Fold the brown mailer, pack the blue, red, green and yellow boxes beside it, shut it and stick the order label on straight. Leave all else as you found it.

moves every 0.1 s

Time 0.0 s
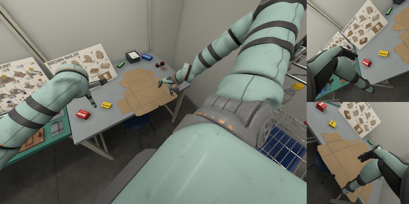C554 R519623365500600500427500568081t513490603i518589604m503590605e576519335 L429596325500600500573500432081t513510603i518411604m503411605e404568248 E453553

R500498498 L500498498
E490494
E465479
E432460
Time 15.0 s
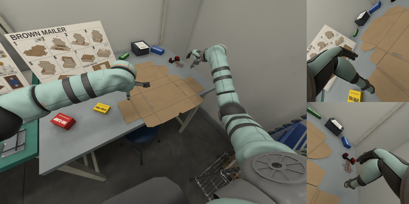C551 R564592411491594533475466591063t513504605i518577606m504580605e583585308 L475593343497599510531510406081t513510603i518411604m503411605e419555276 E478540

R499500500t500499499m500495500 L487499528505502501500
R498500501t500502499i500497499m500495500 L487499527505502501500
R498500501t500502500i500497500m500495500 L487503527504502501500
R498500500t500504500i500496500m500495500 L487508526504502501500
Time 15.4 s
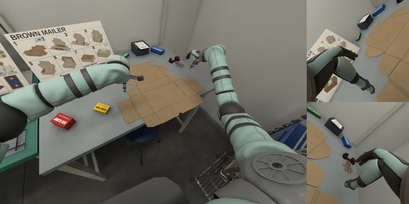C551 R564593412491594533475466591057t513504605i518574605m504574605e583585309 L468594358495599516527517405081t513510603i518411604m503410605e422556277 E478540

R499501500t500505500i500495500m500495500 L489515521
R499502501m500495500 L491522515503501500500
R498503501t500504500i500495500m500495500 L493527511e508511500
R497505502t500504500i500496500m500496500 L495528507
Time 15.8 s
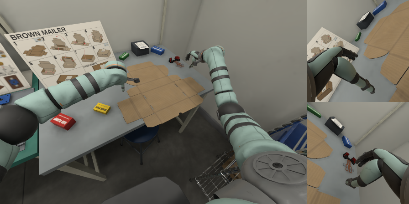C551 R563594413491594533475466591047t513509605i518569605m504568605e582585309 L464604366494598519526520405081t513510603i518411604m503410605e425560277 E478540

R496514505t500504500m500499500 L496526504
R494525507t501516498i500490499m500495499 L498523501
R494535508t500501500i500499500m500499500 L498518499
R494540507 L499513498
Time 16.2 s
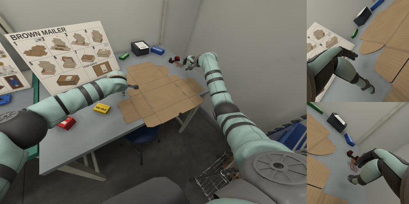C551 R561606417491594533475466591031t513519604i518561605m504564605e578586310 L463614368494598519526520406081t513510603i518411604m503410605e427565277 E478540

R496533503 L500509499
R499522500 L500507499
R499515498t500499500 L500506498
R499512498 L499505497
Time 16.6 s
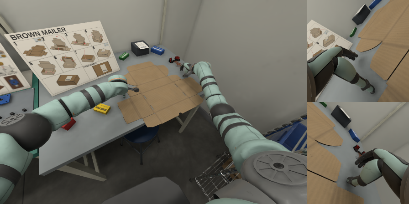C551 R561618418491594533475466590039t513513604i518565605m504565605e575588310 L463618368494598520526521406081t513510603i518411604m503410605e428567276 E478540

R499507498 L499504497
hold
L500505501t499503499
Rt501496501 Lt499504499
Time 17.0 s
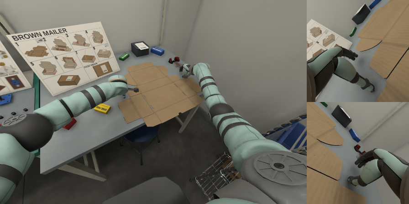C551 R560619419491594533475466590037t512516604i518565605m504565605e575588312 L463619369495598519526520406081t514508604i518411604m503410605e429568278 E478540

R500506500t501496501 L500504499
R503505495t501495501 L504504493t499504499
R507505489 L509504486
R510504482500499500500t500491501 L513504478501499501500t499507498e491505496
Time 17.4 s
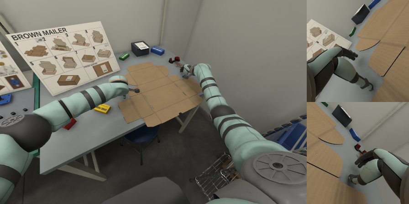C551 R562619417491594533475466591031t514521604i518565605m504565605e577590309 L465618366495598518526519405081t511505605i518411604m503410605e428568277 E478540

R512503476t499487501 L514504472t501510497
R512502475500499500500t499485501 L513504471501499500500t503511497
R509502478500498500500t498483501 L511504475501499500500t504510497
R505503486t498482501 L507503484t504509497
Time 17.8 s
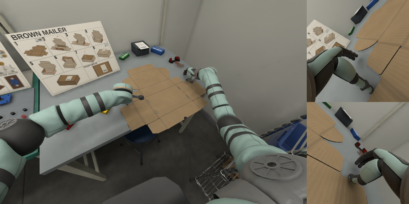C551 R566619408491594533474466590032t514521603i518565605m504565605e585596300 L470618356495598518528519406081t510509603i518411604m503410605e423571275 E478540

Rt498482501 L503503493501499501500
R501503498t497481501 Lt504506498
Rt497480501 Lt504505498
Rt497479500
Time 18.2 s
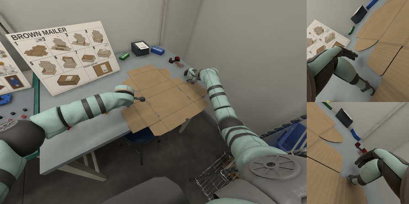C551 R567619406490594533473466590034t514518604i518565605m504565605e586596300 L471619354494598518528519406081t511512602i518411604m503410605e424571274 E478540

R503504496t497479500 L502503497t504504499
R504505494t497478499 L504502495
Lt505504499
Rt497478499 L502503497
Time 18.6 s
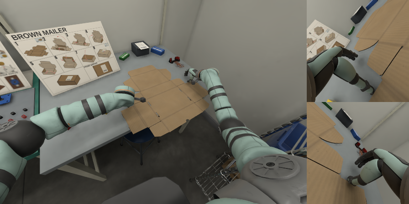C551 R567618406490594533473466590037t513515604i518565605m504565605e587597299 L471619353494598518528519406081t512512603i518411604m503410605e423572275 E478540

Lt505504499
Rt497478499
hold
R501503499t497479499 Lt505504499
R499501500
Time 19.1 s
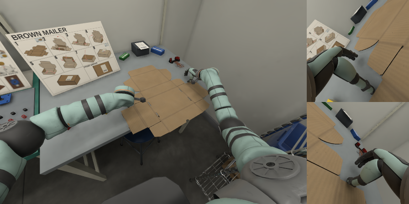C551 R567618406490594533473466590041t512511605i518565605m504565605e587596299 L471619353494598518528519406081t512511603i518411604m503410605e423572274 E478540

Lt505503499
Rt499485498
Rt499487498
Rt500488498
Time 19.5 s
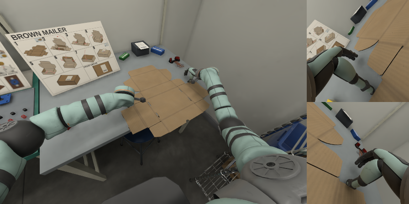C551 R567617406490594533473466590044t511509604i518565605m504565605e586596300 L471619353494598518528519406081t512511603i518411604m503410605e423571274 E478540

Rt500490499
Rt500492499e493504499 Lt506502499
Rt501493499e484509500
R500502498t501495499e478511501 Lt508502499
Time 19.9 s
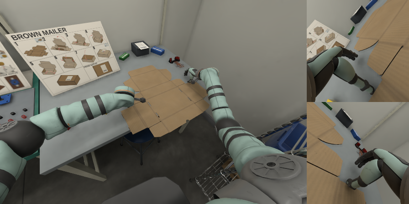C551 R567618406490594532473466590043t512510603i518565605m504565605e583598300 L471619352494598518528519406081t512511603i518411604m503410605e423572274 E478540

Rt501496499e476510502 Lt505502500
Rt501497499e480507502 Lt504502500
Rt501498500 Lt506502500
Rt501499500 Lt507502499
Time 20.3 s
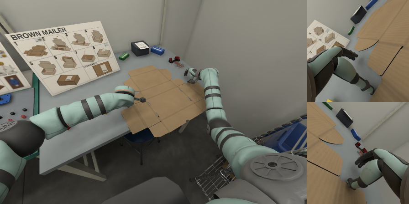C551 R567618406490594532473466590042t512510602i518565605m504565605e576601300 L471619352494598518528519406081t512511603i518411604m503410605e423571274 E478540

hold
Rt501500500 Lt508501500
Rt501501501 Lt509501500
R499499502t501502501 L499501502
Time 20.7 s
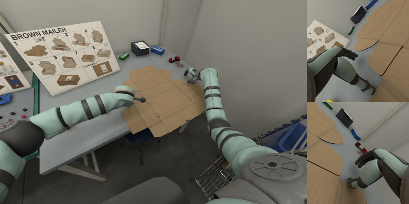C551 R567618406490594533473466590041t513512603i518565605m504565605e576601300 L471619353494598518528519406081t513512603i518411604m503410605e423571274 E478540

R496498509t501502501 L495498507502499500500t508500500
R494489509501499500500t500501501m500501500 L494490510502498500500t506499500
R494473502501498500500t500501501 L493479509t502498500e500487504
R492470488499494500500t500498501i500503500m500503500 L493474506502498498500t495498501
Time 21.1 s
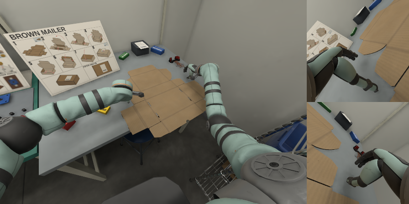C551 R564611407489594532470466589040t513513604i518565605m504566605e575598302 L469613356494598519530520407081t520512603i518411604m503410605e423568274 E478540

R486482472498489501500 L492476504503497494500t493499501
R481493462497485501500t500495501i500505500m500504500 L491484503504495491500
R479498460497484501500 L491492503505494490500
R480500461496483501500t500496500i500504500m500504500e504511485 L492497502505494490500
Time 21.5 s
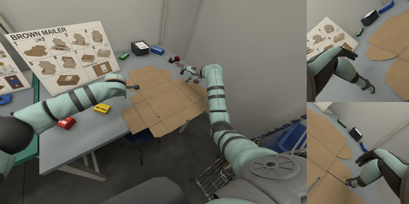C551 R556609392483595526452469582050t513508605i518570605m504570605e579603297 L465608359506597525539521411081t513511603i518411604m503410605e419567274 E478540

R480501461496482501500t500497500i500503500m500504500 L492499502505494490500t499500500
R480500460496482501500t500495500i500505500m500505500 L491499502505494489500
R480500460495483501500 L492499501505494489500
R479499460496483502500t500495500i500504500m500504500 L492499501506494489500
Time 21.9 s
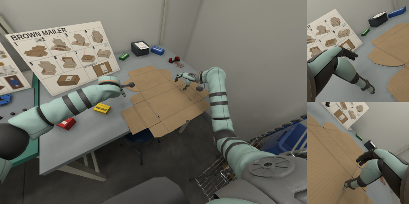C551 R548610377477596517435472570058t513504605i518575605m504575605e582607290 L463608360517593532550520416081t513511603i518411604m503410605e415571271 E478540

R480499460496482502500i500503500m500504500 L492499502506494489500
R480500460495482501500t500495500i500505500m500505500e507503491 L492499501505494490500e495506496
R479500460495483501500e505503492 L492499501505494490500e495505496
R479500460496483501500t500495500i500505500m500505500e506502492 L492499502505494489500
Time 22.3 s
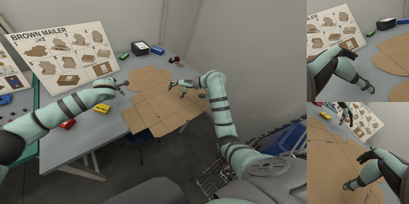C551 R538610357473596504418475551070t513498605i518581605m504580605e586609285 L459607362529585543562517423081t512511603i518411604m503410605e412574268 E478540

R479500460496483501500i500503500e507501493 L492499502505493489500
R480501462496483502500t500496500i500504500m500504500e505502493 L493499501505493489500
R482504465496485502500i500502500e502504493 L493500501505494489500
R487510473498489503500 L494502504505494490500
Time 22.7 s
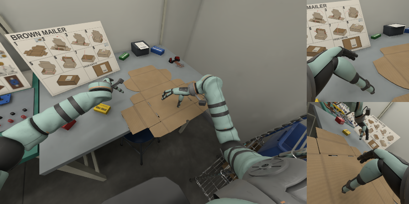C551 R530611341471596493409475532079t513494605i518585605m504585605e588610281 L456607364538576552572511431081t512511603i518411604m503410605e410578266 E478540

R494516486499494504500m500501500 L496505507505494490500
R499517495500498505500 L502511511504496492500
R501513498502500506500 L509519516503498496500
R501508499502500505500 L517518520
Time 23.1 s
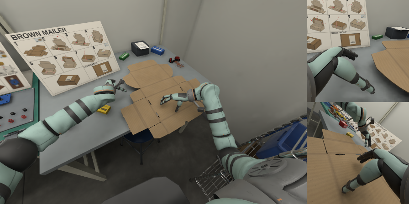C551 R530617339465593494410468529079t513493604i518585605m504585605e586614275 L458613369543570558576507435081t512511603i518411604m503410605e416582267 E478540

L523511524
L526503526e543485520
R500501499500500501500 L525498525501501500500e544482518
R498502498498500498500t499500500 L520490518504504498500e529487511
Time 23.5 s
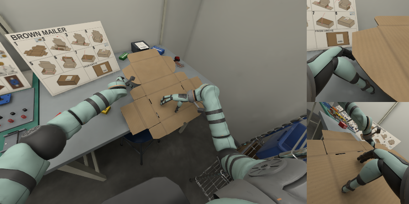C551 R529618339463593494410466529079t513494605i518585605m504586605e585615274 L470615382544568558575507434081t512511603i518411604m503410605e434577274 E478540

R495503497496500493500 L513481507508508496500e502494502
R493503496494500489500 L507476499510510495500e485499498
R492503496493500488500 L504474497511511494500e482499497
R492503496493499487500 L507476494509511493500e482501496
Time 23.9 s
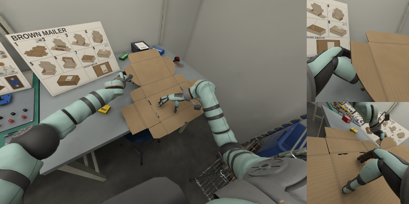C551 R527619338478596485406483531080t512493604i518585605m503586604e587611279 L474606383558555560565513425081t512511603i518411604m503410605e430577274 E478540

R492503496492499487500m500499501 L512480487507511491500t501500500e482505494
R492504495492500487500 L516483481505511490500t502500500e483508492
R492505495492499487500 L520483477504511489500t505502500e485508491
R494505495494499489500 L523486473504511490500t507504500e488510491
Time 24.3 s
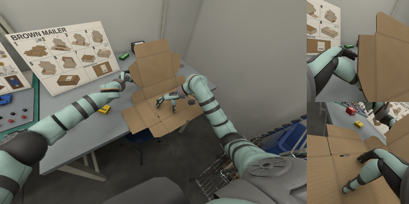C551 R525619337494597476405502531078t512493604i518585605m502583604e589606287 L482598374574541553553510416081t508507604i518411604m503410605e422580270 E478540

Rm502501502 L526491471503510493500t509505499e491511491
Rm503502503 L528497470503509494500e497517489
Rm503503503 L528504470504508492500t506506498e503525486
Rm503503503 L527510471504507492500t504506498e509530483
